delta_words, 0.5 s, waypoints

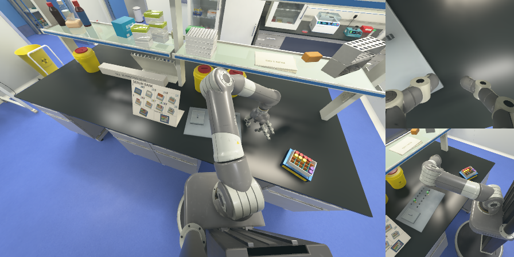R 435 769 522, 5 100 -4, 76 -7 -65, 33, tips 0 -29 176, 30 124 157, 0 27 178, -30 123 159. Base. Camera 892, 0 83 56, 100 0 0

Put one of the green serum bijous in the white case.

R left 116 down 17 away 118 tipaway 0 open 1t500500500i500500500m500500500r500503497 B500500500
